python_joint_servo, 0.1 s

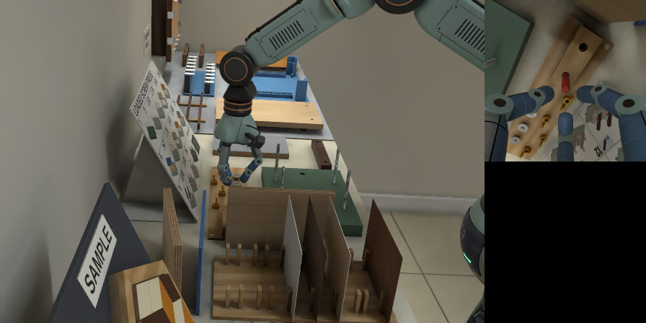R joints 7 50 75 0 50 -16, 605 -81 107, 0 0 -100, 99 15 0, 29, tips 0 -23 147, 20 12 146, -20 12 147. Torso joints 321. Base. Camera 473 1139 671, 9 -91 -40, -99 -12 7
arm.servo_j([0.130, 0.877, 1.318, 0.007, 0.879, -0.283])
arm.gripper.move(0.029)
arm.move_thumb(0.000, -0.023, 0.147)
arm.move_index(0.020, 0.012, 0.146)
arm.move_middle(-0.020, 0.012, 0.147)
torso.move(0.321)
base.move(0.000, 0.000, 0.000)

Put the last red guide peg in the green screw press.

arm.servo_j([0.129, 0.918, 1.315, 0.007, 0.841, -0.284])
arm.gripper.move(0.030)
arm.move_middle(-0.019, 0.012, 0.147)
